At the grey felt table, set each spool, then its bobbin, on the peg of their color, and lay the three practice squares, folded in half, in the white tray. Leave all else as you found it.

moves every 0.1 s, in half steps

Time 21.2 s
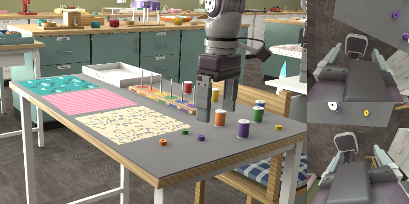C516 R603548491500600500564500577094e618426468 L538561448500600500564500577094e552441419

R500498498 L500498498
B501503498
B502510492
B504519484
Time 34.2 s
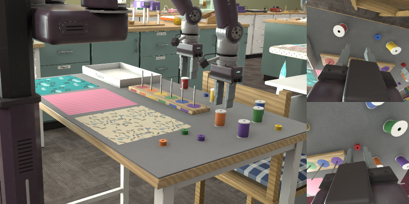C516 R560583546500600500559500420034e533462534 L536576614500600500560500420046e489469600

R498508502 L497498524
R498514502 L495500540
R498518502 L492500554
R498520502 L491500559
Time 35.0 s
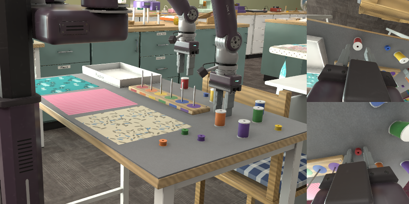C516 R560590547500600500559500420034e535469535 L535577631500600500560500420046e486473611

L497498503
R498498500
hold
L496500499
R498500500 L498506500
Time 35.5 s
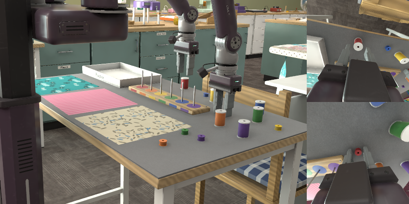C516 R560591547500600500559500420034e535469535 L534577632500600500560500420046e486473611

R500500498 L498512500
L498522498
R498498500 L498532498
L498536500
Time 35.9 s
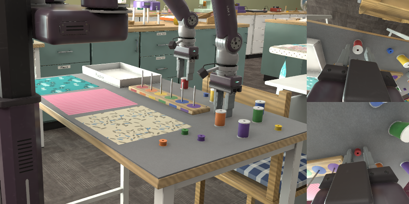C516 R560591547500600500559500420034e535469535 L535583631500600500560500420046e487478611

L500534500
L500526500
L498518498
hold
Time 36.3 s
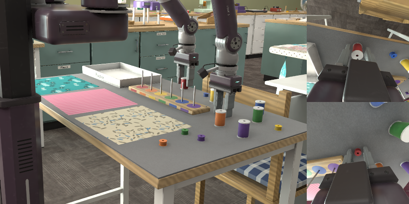C516 R560591547500600500559500420034e535469535 L535588631500600500560500420046e487484611

hold
L498498500
hold
R498498500500500500497 L498498502500500500497
hold
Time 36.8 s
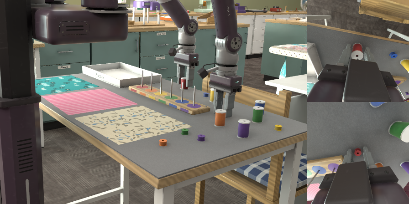C516 R560591547500600500559500420031e535469535 L535589631500600500560500420043e487484611

L496498499500500500497
R498498500500500500497
L498498500500500500497
R498498500500500498497
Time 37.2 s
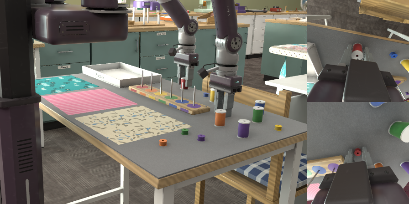C516 R560591547500600500559500420025e535469535 L535589631500600500560500420037e487484611

L498498500500500500497
R498498502500500500497
L498498500500500498497
R498498500500500500497
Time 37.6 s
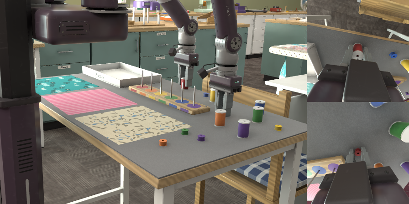C516 R560591547500600500559500420020e535469535 L535589631500600500560500420031e487484611

L496498499500500500497
R498498500500500500497 L496498499
hold
R498498500500500500497 L498498500500500500497
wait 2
R498484500 L498484500
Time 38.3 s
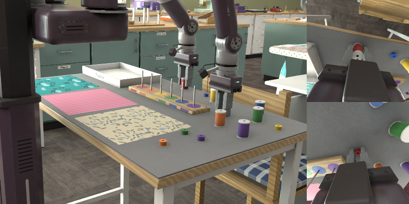C516 R560591547500600500559500420020e535469535 L535589631500600500560500420031e487484611

R498466500 L498466500
R498444500500500500497 L496442499
R496426501 L492426498
R490416506 L482416496
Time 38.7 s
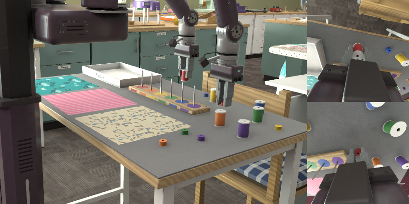C516 R560580547500600500559500420020e532460533 L535578631500600500560500420031e486474610

R482416514500500500500 L469416493
R466428531 L448430486
R450444548 L429450480
R440468558 L415474475
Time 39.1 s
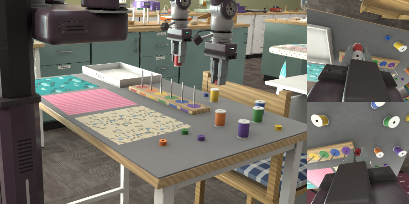C516 R555566551501600500559500420020e524446536 L527565629501600501560500420031e481455609

R437486564 L410492474
R434496565 L408502473
R434498565 L408504473
R437500562 L412506474
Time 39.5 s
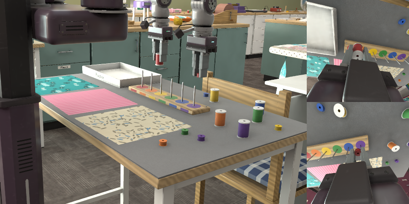C516 R540563566501600499559499420020e516444545 L506563622501600500560500420031e474445607

R442500557 L419504476
R453498545 L439502480
R468498532 L458502486
R484500517 L477502493
